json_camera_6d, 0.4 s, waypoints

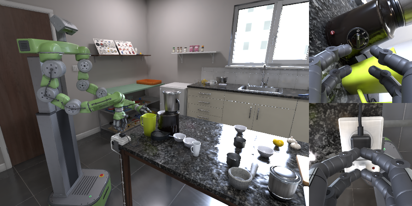R -262 204 1240, 1 96 27, -61 22 -76, 0, tips 18 -6 146, 18 7 146, -18 7 146, -18 -6 146. L -43 108 1473, 75 37 -55, -18 -68 -71, 26, tips 18 21 147, 18 -21 146, -18 -21 147, -18 21 147. Base. Camera 628, -1 -96 -27
{"right": {"position": [-0.262, 0.204, 1.240], "rotation": [0.789, 0.159, -0.594, -0.615, 0.222, -0.757], "gripper": 0.000, "thumb": [0.018, -0.006, 0.146], "index": [0.018, 0.007, 0.146], "middle": [-0.018, 0.007, 0.146], "ring": [-0.018, -0.006, 0.146]}, "left": {"position": [-0.043, 0.108, 1.473], "rotation": [0.634, -0.632, 0.445, -0.181, -0.681, -0.709], "gripper": 0.026, "thumb": [0.018, 0.021, 0.147], "index": [0.018, -0.021, 0.146], "middle": [-0.018, -0.021, 0.147], "ring": [-0.018, 0.021, 0.147]}, "base": [0.000, 0.000, 0.000]}

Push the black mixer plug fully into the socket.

{"right": {"position": [-0.263, 0.223, 1.244], "rotation": [0.789, 0.158, -0.594, -0.615, 0.222, -0.757], "gripper": 0.000, "thumb": [0.019, -0.004, 0.144], "index": [0.018, 0.004, 0.145], "middle": [-0.018, 0.003, 0.144], "ring": [-0.018, -0.003, 0.144]}, "left": {"position": [-0.042, 0.108, 1.473], "rotation": [0.634, -0.632, 0.445, -0.181, -0.682, -0.709], "gripper": 0.026, "thumb": [0.018, 0.021, 0.147], "index": [0.018, -0.021, 0.146], "middle": [-0.018, -0.022, 0.146], "ring": [-0.018, 0.022, 0.146]}, "base": [0.000, 0.000, 0.000]}
